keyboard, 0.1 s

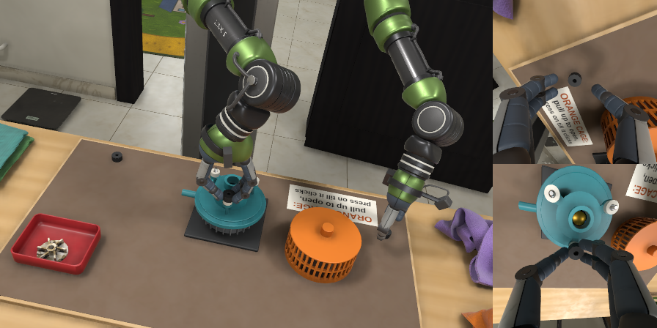R 38 610 621, 12 99 0, 99 -12 10, 13, tips 0 -16 145, 12 14 146, -12 14 146. L 379 689 652, 5 99 9, -55 10 -83, 50, tips 0 34 145, 12 -33 147, -12 -33 146. Base. Camera 740, 8 65 75, 99 -12 0

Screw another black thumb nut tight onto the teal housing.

R> e12 x13 L> x1
